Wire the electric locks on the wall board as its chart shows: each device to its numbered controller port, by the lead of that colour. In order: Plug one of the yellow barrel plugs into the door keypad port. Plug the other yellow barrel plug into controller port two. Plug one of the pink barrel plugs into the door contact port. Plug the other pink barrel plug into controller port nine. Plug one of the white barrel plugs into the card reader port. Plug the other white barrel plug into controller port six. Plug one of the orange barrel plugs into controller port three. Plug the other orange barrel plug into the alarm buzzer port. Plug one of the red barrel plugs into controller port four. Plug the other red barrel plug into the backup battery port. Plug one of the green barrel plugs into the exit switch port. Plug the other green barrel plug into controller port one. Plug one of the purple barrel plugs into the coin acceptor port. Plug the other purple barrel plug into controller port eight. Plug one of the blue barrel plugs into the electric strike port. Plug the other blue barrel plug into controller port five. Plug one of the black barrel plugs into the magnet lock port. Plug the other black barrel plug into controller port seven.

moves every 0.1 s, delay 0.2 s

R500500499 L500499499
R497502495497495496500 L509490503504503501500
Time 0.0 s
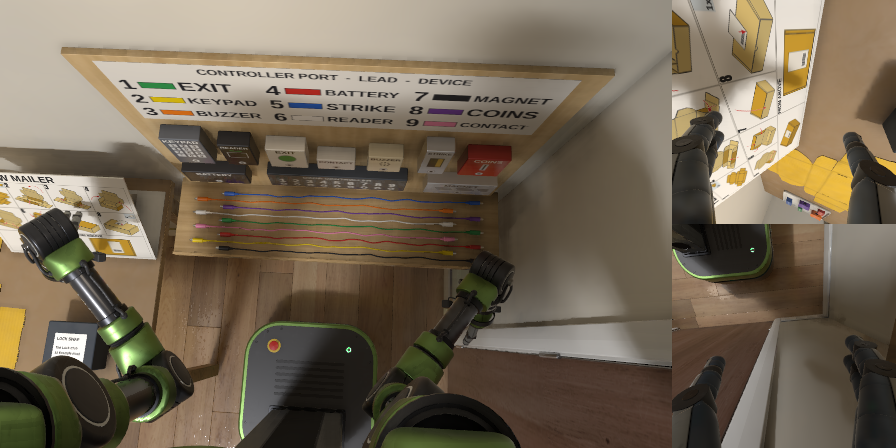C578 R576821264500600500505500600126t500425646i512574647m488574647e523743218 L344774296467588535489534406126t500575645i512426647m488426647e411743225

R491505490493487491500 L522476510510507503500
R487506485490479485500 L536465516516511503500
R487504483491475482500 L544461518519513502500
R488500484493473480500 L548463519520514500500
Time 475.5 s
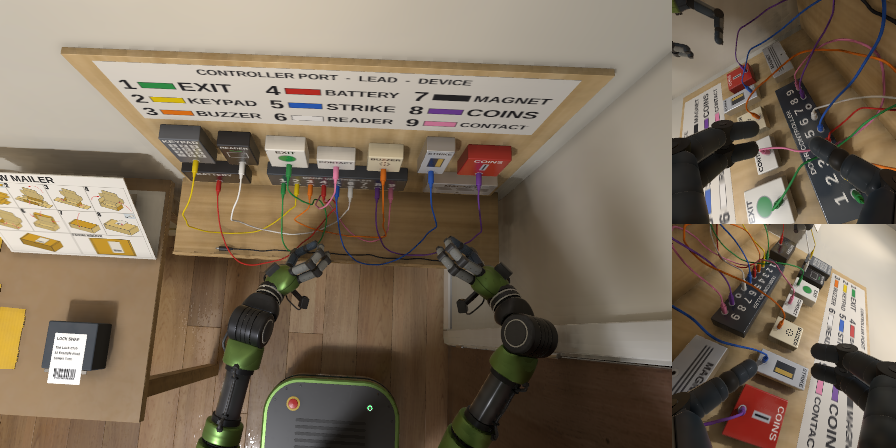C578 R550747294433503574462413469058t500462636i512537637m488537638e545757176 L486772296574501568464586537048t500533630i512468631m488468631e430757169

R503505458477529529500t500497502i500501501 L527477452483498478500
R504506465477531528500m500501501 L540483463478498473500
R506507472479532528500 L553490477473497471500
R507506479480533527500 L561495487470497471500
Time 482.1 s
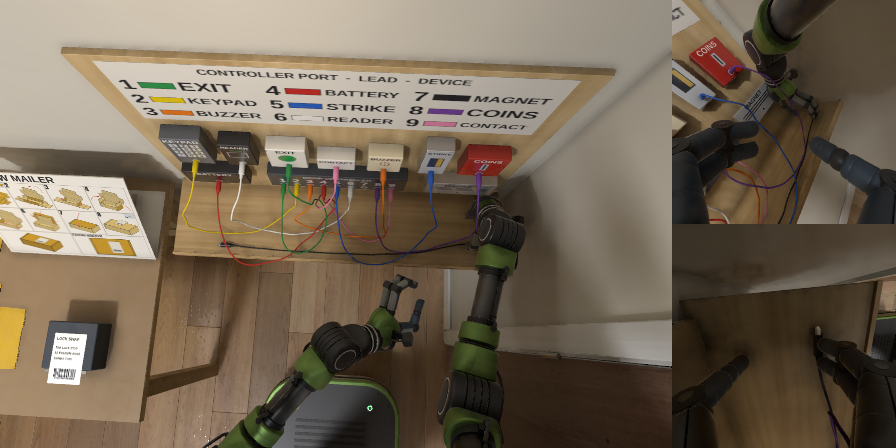C578 R581810317500600498495498400071t500456643i512543647m488544647e556743217 L539774273567521572542569441048t500533630i512468631m488468631e436757180

R495484485t500511495i500503500
R495485484t500510498m500501500
R495486485t500506499
R496490489t500505500
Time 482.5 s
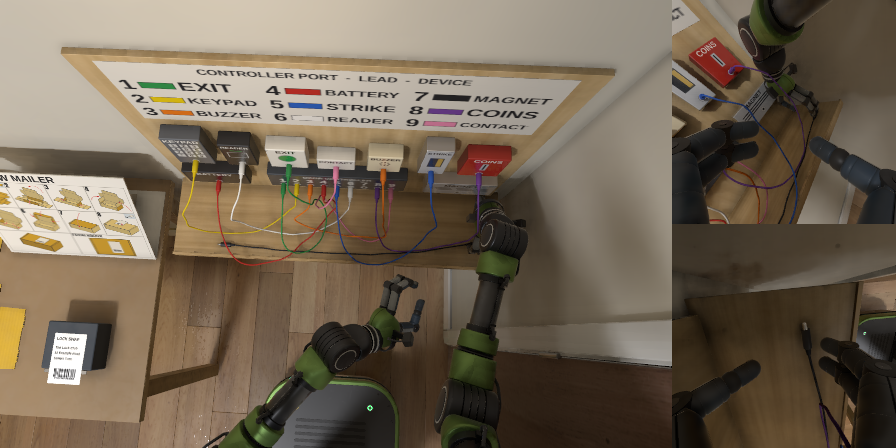C578 R580806313500600500495500400059t500470630i512548647m488546647e555745213 L539774273567521572541569441048t500533630i512468631m488468631e436757180

Rt500503498i500495500m500494500
Rt500502500i500497500m500497499
Ri500489490m500489487
Ri500488486m500489484
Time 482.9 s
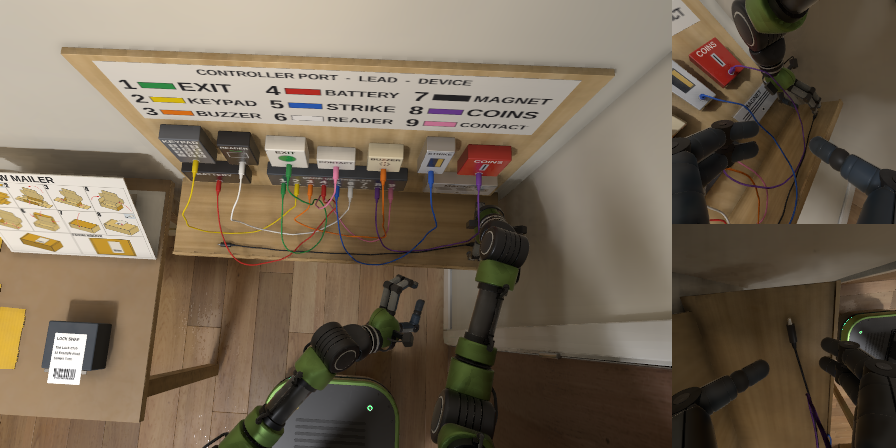C578 R579803309500600500495500400050t500478629i512546647m488544647e553748209 L539774273567521572542569441048t500533630i512468631m488468631e436757180

Ri500489486m500490487
Ri500490492m500490494
Ri500490496m500490498
Ri500491499m500495500
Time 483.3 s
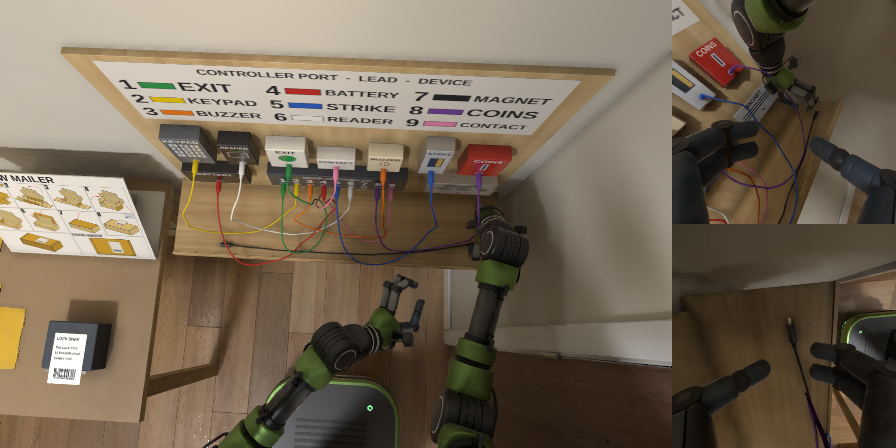C578 R579803309500600500495500400037t500478629i512533634m488531632e554748209 L539774273567521572542569441048t500533630i512468631m488468631e436757180

R499498500m500495500
Rt500501500i500499500m500499500
Rt500507497i500496498m500495498
Rt500501500i500498500m500498500
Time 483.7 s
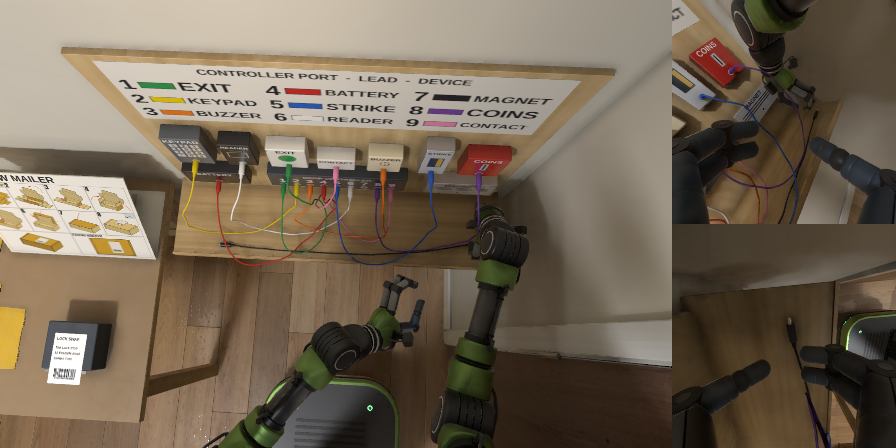C578 R579803310500600500495500400027t500478629i512523631m488523631e554748209 L539774273567521572542569441048t500533630i512468631m488468631e436757180

Rt500503498i500496499m500497499
Rt500497502i500500501m500500501
Rt500497501
hold
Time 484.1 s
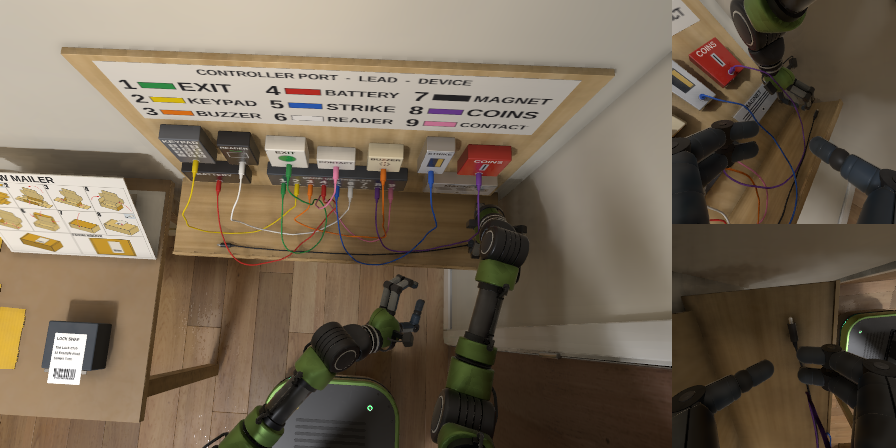C578 R579802310500600500495500400021t500482628i512520630m488520630e554747209 L539774273567521572542569441048t500533630i512468631m488468631e436757180

hold
hold
hold
hold
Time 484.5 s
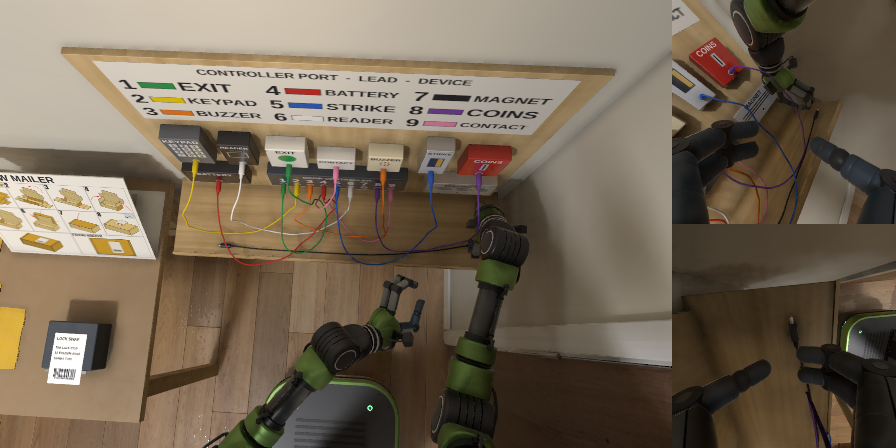C578 R579802310500600500495500400024t500479629i512520631m488520631e554747209 L539774273567521572542569441048t500533630i512468631m488468631e436757180

hold
hold
hold
hold
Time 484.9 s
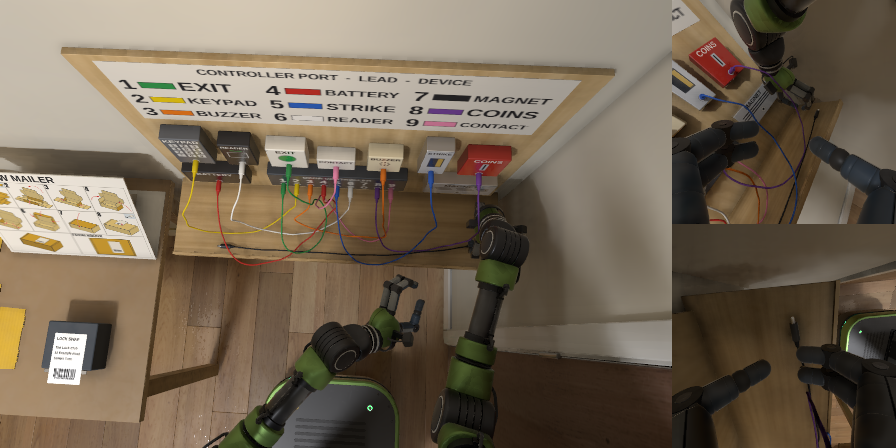C578 R579802310500600500495500400024t500479629i512520631m488520631e554747209 L539774273567521572542569441048t500533630i512468631m488468631e436757180

hold
hold
hold
hold
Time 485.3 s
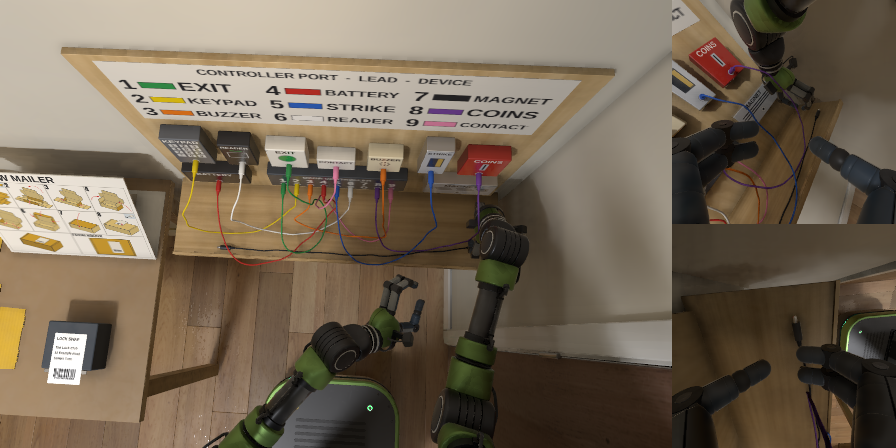C578 R579802310500600500495500400024t500479629i512520631m488520631e554747209 L539774273567521572542569441048t500533630i512468631m488468631e436757180

hold
hold
hold
R501504492500497500500t500501500i500499500m500499500
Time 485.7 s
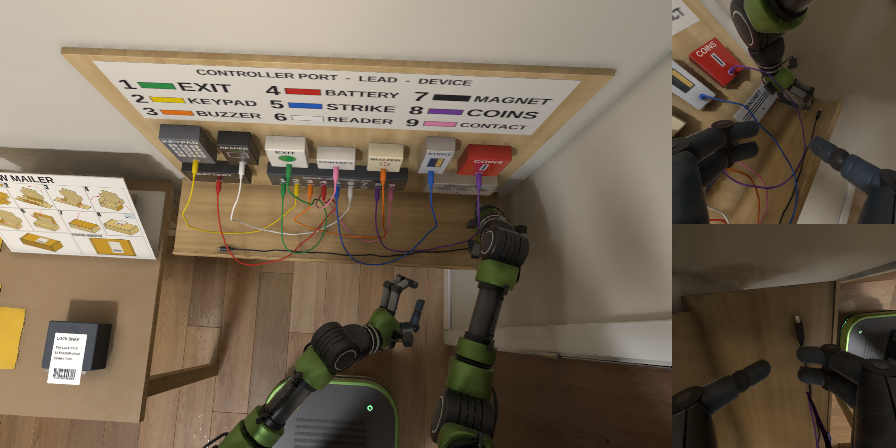C578 R579802310500600500495500400024t500479629i512520631m488520631e554747209 L539774273567521572542569441048t500533630i512468631m488468631e436757180

R502510486500494500500t500503499i500497499m500497499
R503515482500492500500t500501500i500499500m500499500
R503516482501492499500
R502517487
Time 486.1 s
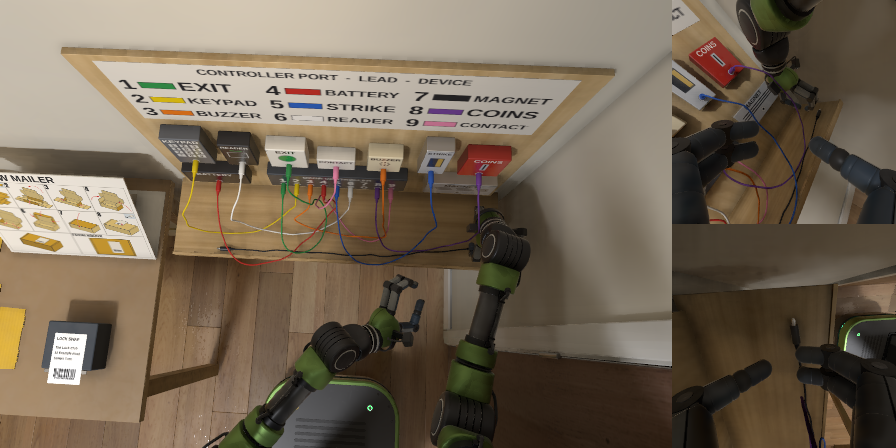C578 R580804307500600500499500400021t500480629i512519630m488519630e554748208 L539774273567521572542569441048t500533630i512468631m488468631e436757180

R501517493500497500500
R500516497
R499514498
R499512499
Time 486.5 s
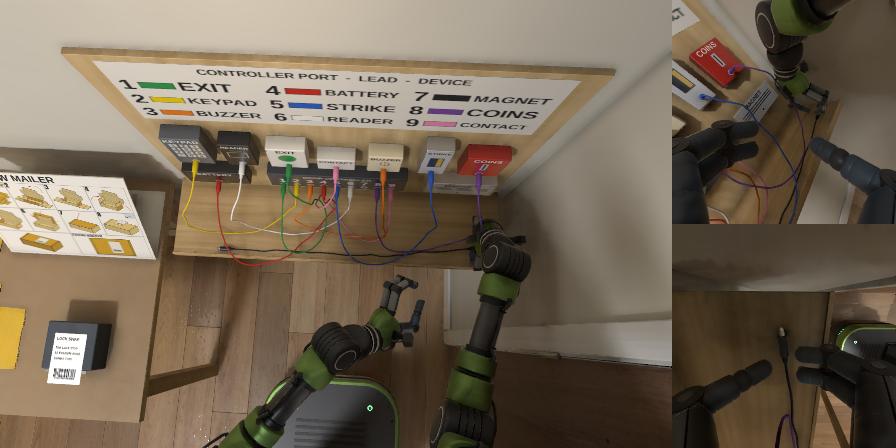C578 R581810303500600500505500400022t500480629i512519630m488519631e553750204 L539774273567521572541569441048t500533630i512468631m488468631e436757180

R499511499
R499510499
R499509499
R499506499
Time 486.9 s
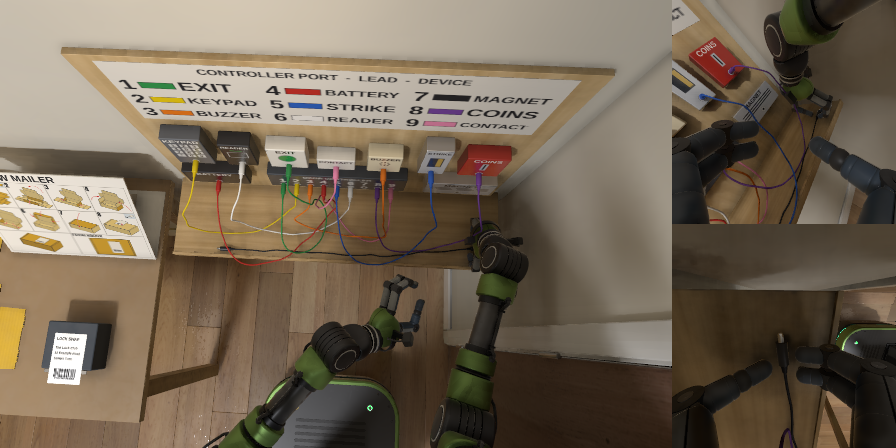C578 R581815303500600500505500400022t500480629i512519630m488519631e554750204 L539774273567521572542569441048t500533630i512468631m488468631e436757180

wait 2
Rt500499501
Rt500503501i500496500m500496500
Rt500504501i500495500m500495500
Ri500495500m500495500
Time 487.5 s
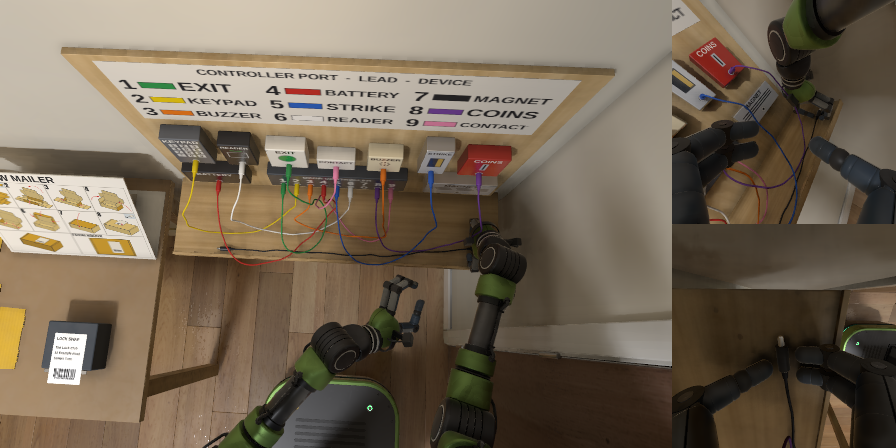C578 R581817303500600500505500400021t500481629i512519630m488519631e554749205 L539774273567521572542569441048t500533630i512468631m488468631e436757180

Rt500504500i500495500m500495500
Rt500504500i500495500m500495500
Rt500504500i500495500m500495500
Rt500504501i500498500m500495500
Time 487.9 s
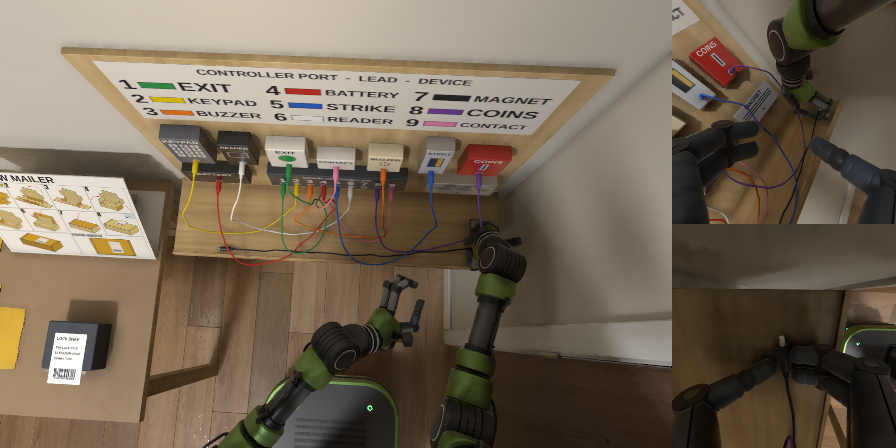C578 R581817304500600500505500400011t500485629i512513631m488513631e554749205 L539774273567521572542569441048t500533630i512468631m488468631e436757180

Rt500499501i500501500m500498500
Rt500501499i500498499m500499499
R500502498t500503498i500496498m500498498
hold
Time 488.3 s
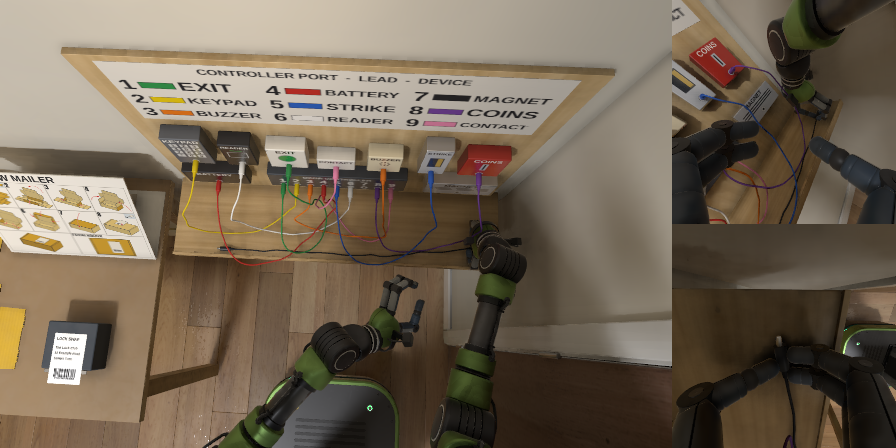C578 R581817304500600500505500400007t500487630i512511631m488510631e554749205 L539774273567521572542569441048t500533630i512468631m488468631e436757180

hold
hold
R499497498
R499494498
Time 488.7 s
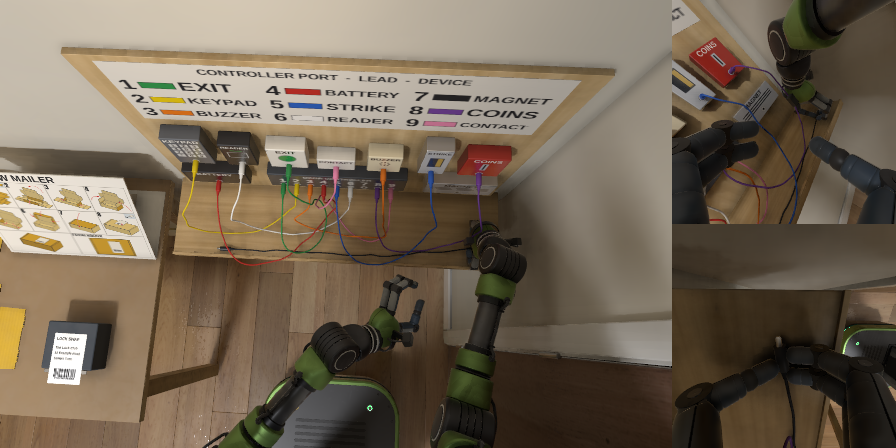C578 R581817304500600500505500400006t500487628i512510631m488509630e554749205 L539774273567521572542569441048t500533630i512468631m488468631e436757180

R499490498
R500487498500500499500
R500483497500500496500
R500478497501500494500
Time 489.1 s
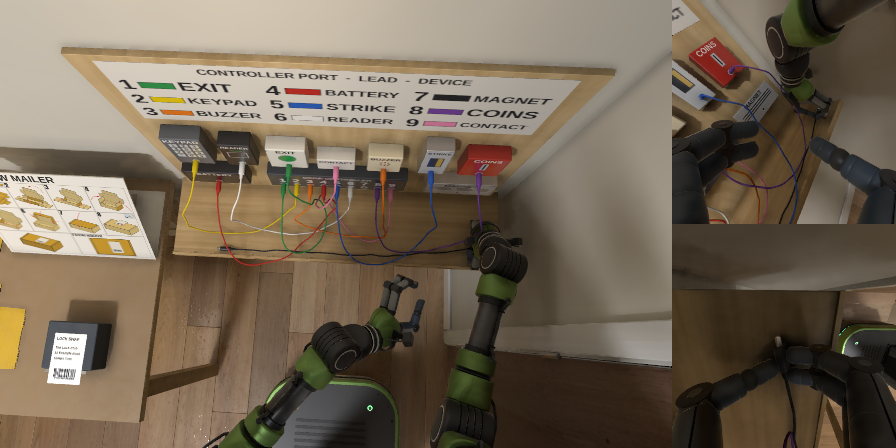C578 R581815303500600500505500400006t500487629i512510631m488509630e554750204 L539774273567521572541569441048t500533630i512468631m488468631e436757180

R499472496501499490500
R500468495501499487500
R500466494501499486500
R500466493501499485500
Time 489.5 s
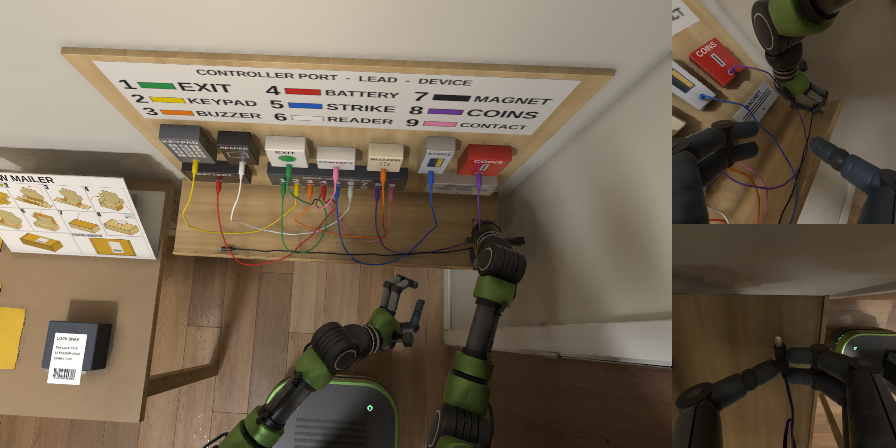C578 R581808302508600501506500400006t500487629i512510631m488509630e552751202 L539774273567521572542569441048t500533630i512468631m488468631e436757180

R501465494501499485500
R500466494500499485500
R501465494500499485500
R500465494501499485500
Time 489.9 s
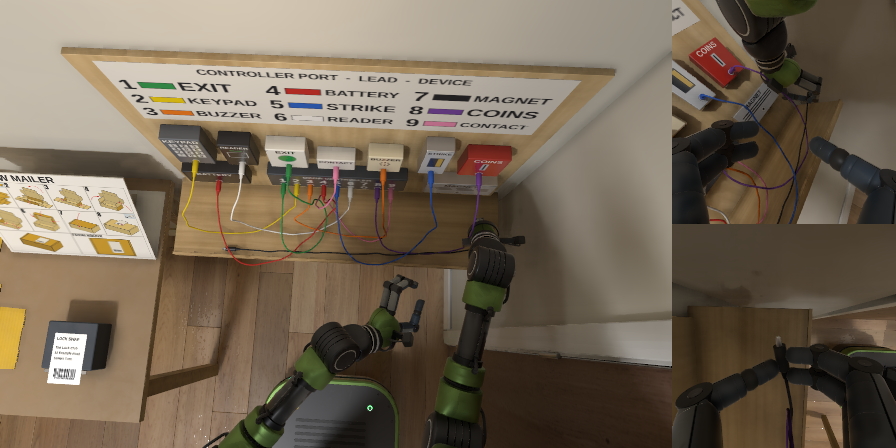C578 R582796301525597503507501400006t500487629i512510631m488509630e549752198 L539774273567521572542569441048t500533630i512468631m488468631e436757180

R500463493502499486500
R499459493503499486500
R499455493503500487500
R498453492504500488500
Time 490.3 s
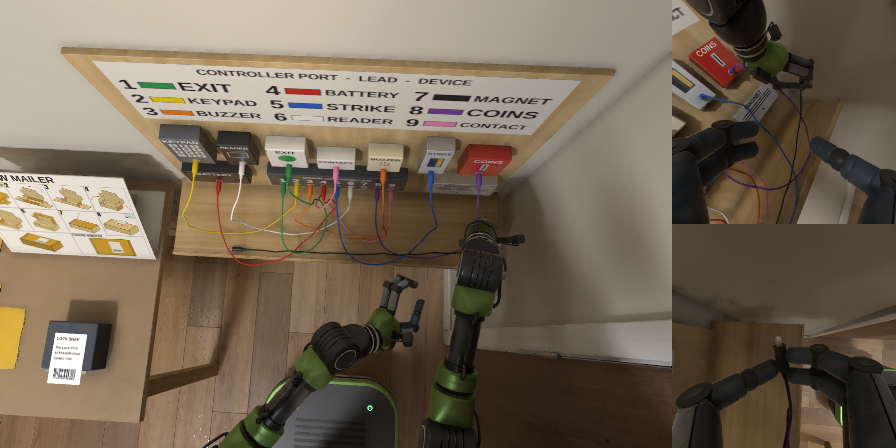C578 R583784299540591505509501400006t500487629i512510631m488509630e547753196 L539774273567521572542569441048t500533630i512468631m488468631e436757180

R498452492504501489500
R498451492505501489500
R498450492505501489500
R498450492505500488500
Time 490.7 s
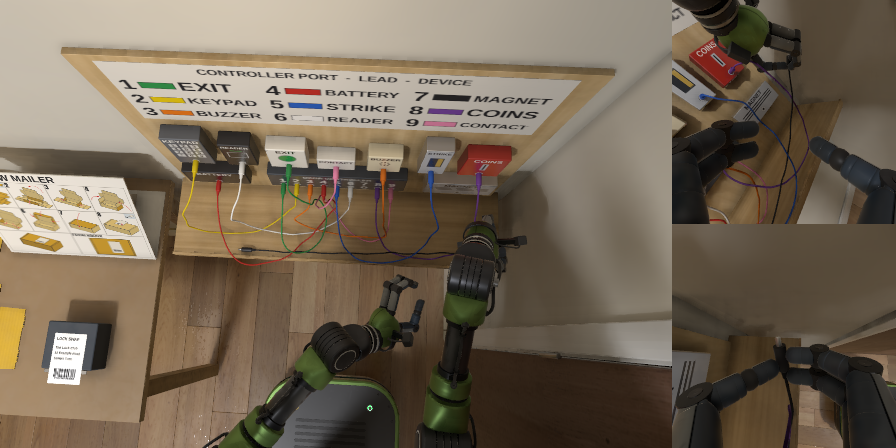C578 R583769297553585509509505401006t500487629i512510631m488509630e545754194 L539774273567521572542569441048t500533630i512468631m488468631e436757180

R498451492504500488500
R498451492504500488500
R498451492505501489500
R498451492505501489500
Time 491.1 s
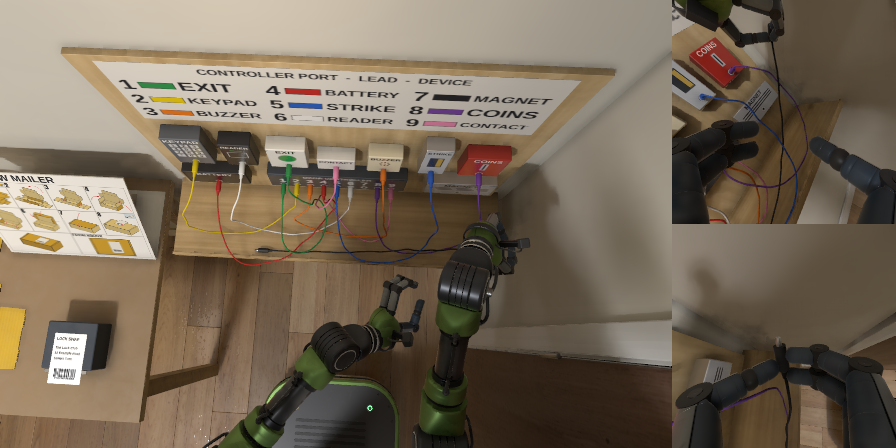C578 R582750294565575514510510401006t500487629i512510631m488509630e543754195 L539774273567521572542569441048t500533630i512468631m488468631e436757180

R498451492505501489500
R498451492505500488500
R498451492505500488500
R498454492504500489500
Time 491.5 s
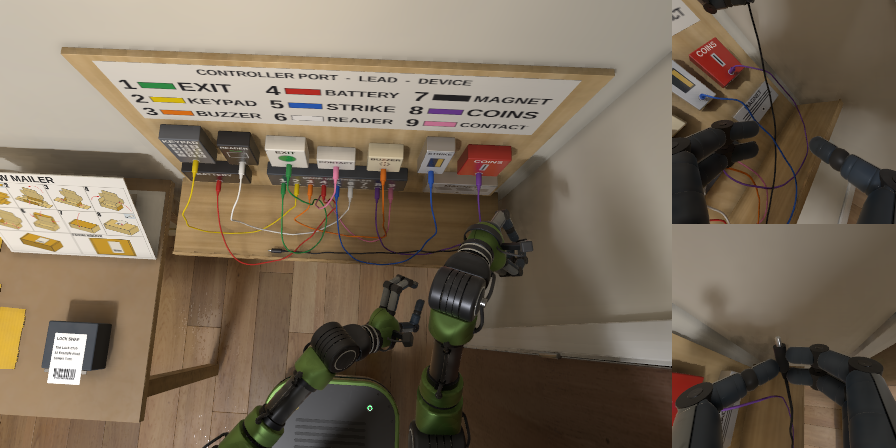C578 R582735292573566517511514402006t500487629i512510631m488509630e542753196 L539774273567521572542569441048t500533630i512468631m488468631e436757180

R499467493503501492500
R499482496
hold
hold
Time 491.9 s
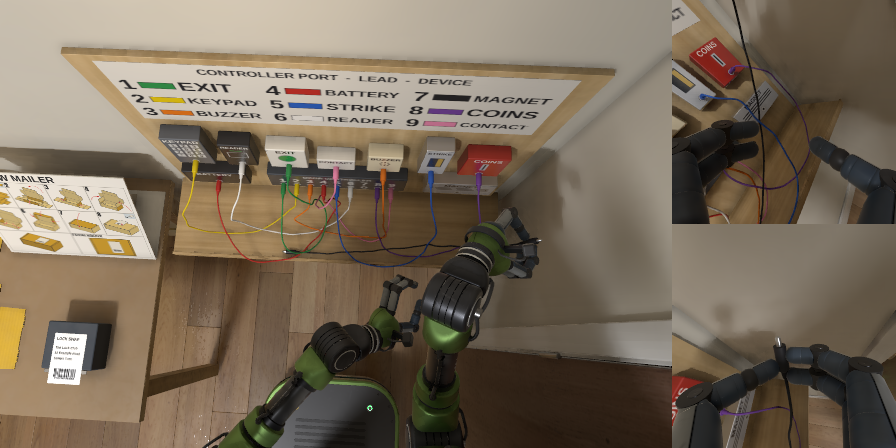C578 R582722290580557520512517402006t500487629i512510631m488509630e541752199 L539774273567521572542569441048t500533630i512468631m488468631e436757180

hold
hold
hold
hold
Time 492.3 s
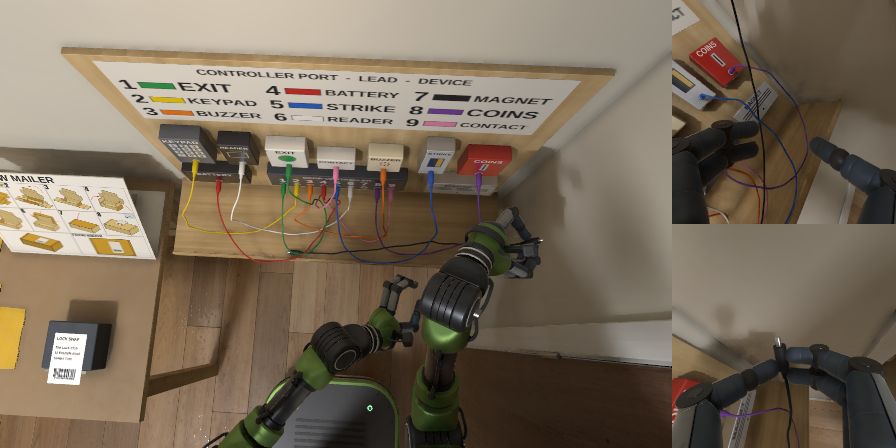C578 R582721290580556520512517402006t500487629i512510631m488509630e541752200 L539774273567521572542569441048t500533630i512468631m488468631e436757180

hold
hold
hold
hold
